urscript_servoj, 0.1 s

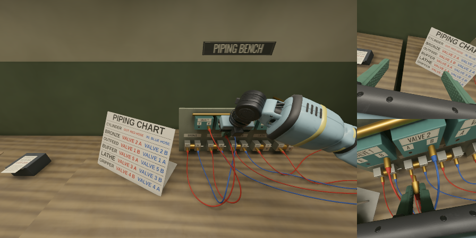R joints 109 42 -78 100 67 -86 58, 599 -214 1083, 49 0 -87, -2 -100 -1, 14. L joints 81 129 -45 124 120 -41 -4, 360 516 1251, 83 -9 -55, -11 -99 0, 110. Torso joints 462. Base. Camera 169 0 1405, 87 0 -49, 0 -100 0
servoj([1.8938, 0.7308, -1.3575, 1.7394, 1.1621, -1.4925, 1.0048]) # right
rq_move(222) # right
servoj([1.4187, 2.2533, -0.7899, 2.1562, 2.0999, -0.7175, -0.0778]) # left
rq_move(0) # left
set_torso([0.462])
set_base([0.000, 0.000, 0.0000])

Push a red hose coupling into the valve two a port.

servoj([1.8728, 0.6728, -1.3612, 1.6044, 1.1389, -1.4420, 0.9349]) # right
rq_move(254) # right
servoj([1.4214, 2.2543, -0.7911, 2.1566, 2.1017, -0.7183, -0.0797]) # left
